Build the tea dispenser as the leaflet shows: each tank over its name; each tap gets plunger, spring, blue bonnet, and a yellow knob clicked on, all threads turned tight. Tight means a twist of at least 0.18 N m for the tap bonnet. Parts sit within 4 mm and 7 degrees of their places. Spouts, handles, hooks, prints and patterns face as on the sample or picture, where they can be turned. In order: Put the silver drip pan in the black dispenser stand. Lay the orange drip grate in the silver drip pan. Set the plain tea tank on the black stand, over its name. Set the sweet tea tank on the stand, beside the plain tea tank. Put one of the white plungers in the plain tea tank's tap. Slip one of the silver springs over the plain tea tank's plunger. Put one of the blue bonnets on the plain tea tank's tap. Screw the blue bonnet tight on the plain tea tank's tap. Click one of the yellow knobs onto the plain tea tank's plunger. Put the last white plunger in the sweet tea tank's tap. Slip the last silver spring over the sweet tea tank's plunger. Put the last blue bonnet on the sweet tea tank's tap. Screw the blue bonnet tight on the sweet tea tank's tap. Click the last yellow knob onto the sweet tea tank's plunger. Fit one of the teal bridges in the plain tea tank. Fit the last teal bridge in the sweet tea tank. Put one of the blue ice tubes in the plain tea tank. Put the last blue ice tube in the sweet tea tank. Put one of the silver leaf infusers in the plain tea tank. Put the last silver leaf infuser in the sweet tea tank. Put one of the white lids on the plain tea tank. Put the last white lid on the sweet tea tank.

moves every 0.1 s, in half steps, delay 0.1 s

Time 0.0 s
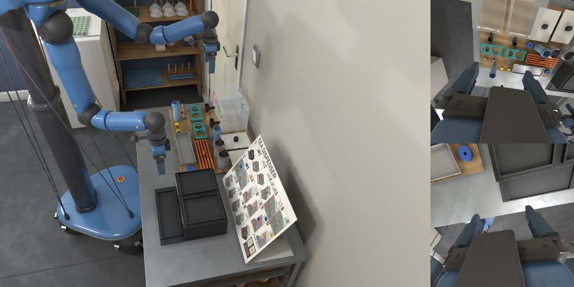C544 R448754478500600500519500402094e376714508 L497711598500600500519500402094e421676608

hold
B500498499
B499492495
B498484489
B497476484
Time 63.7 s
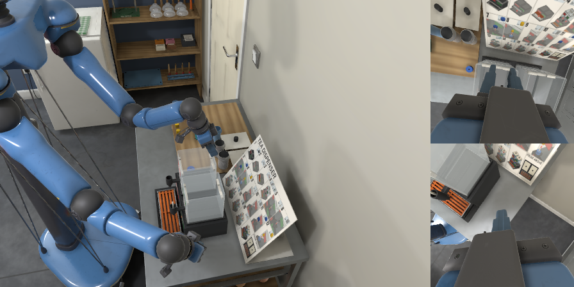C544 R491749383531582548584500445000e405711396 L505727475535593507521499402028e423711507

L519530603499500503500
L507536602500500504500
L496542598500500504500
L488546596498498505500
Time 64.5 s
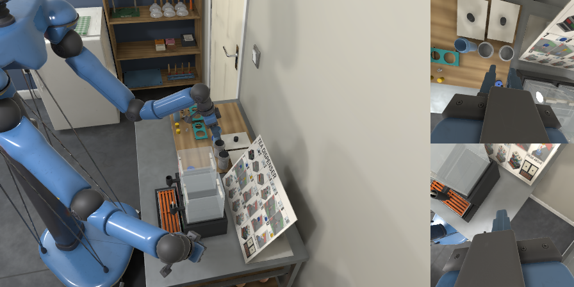C544 R491749383531582548584500445000e405711396 L504746519529596506521500402028e415725530

L466556587500500504500
L462556584
L458556582499500503500
L456558581
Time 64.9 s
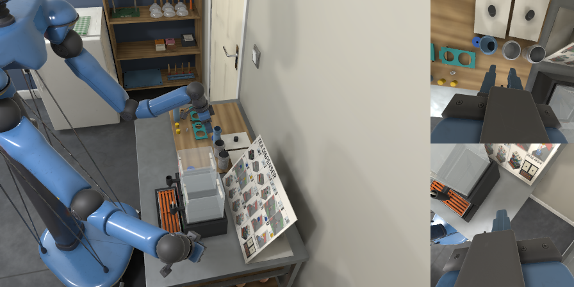C544 R491749383531582548584500445000e405711396 L496758539526596505521500402028e405733539

L452558578501498502500
L449560575501498502500
L448560574501500502500
L445560573
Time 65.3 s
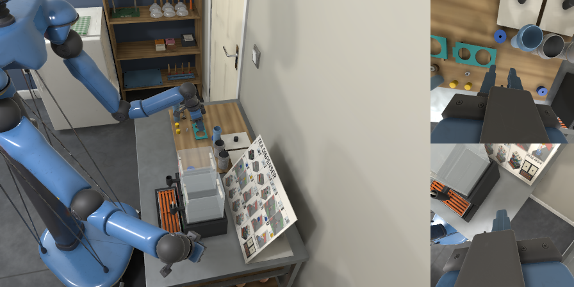C544 R491749383531582548584500445000e405711396 L485772556524597505521500402028e393738544

L445560573
L447558567
L457546553
L470532538501500502500
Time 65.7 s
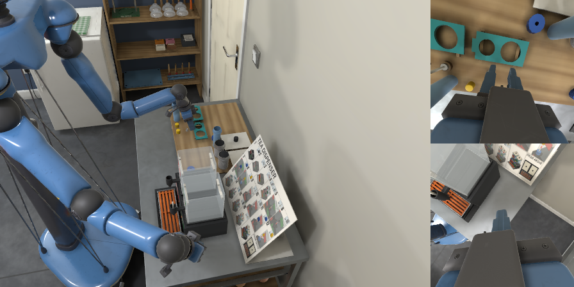C544 R491749384531582548584500445000e405711396 L473785571524597505521500402028e383741546

L484516522
hold
hold
hold
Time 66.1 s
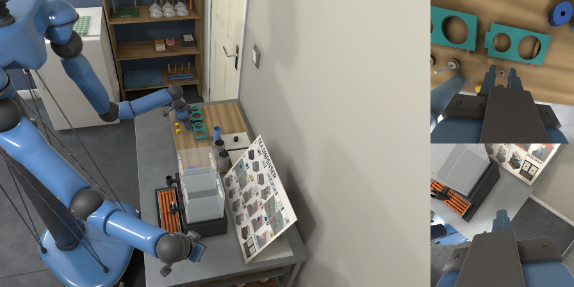C544 R491749383531582548584500445000e405711396 L471788575524597505521500402028e382742547

hold
L498514501
L498526501
L500518500
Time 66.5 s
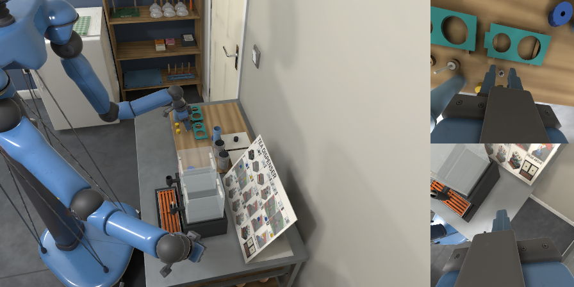C544 R491749383531582548584500445000e405711396 L471790575524597505521500402028e381742546

hold
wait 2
L498500501500500500482
hold
hold
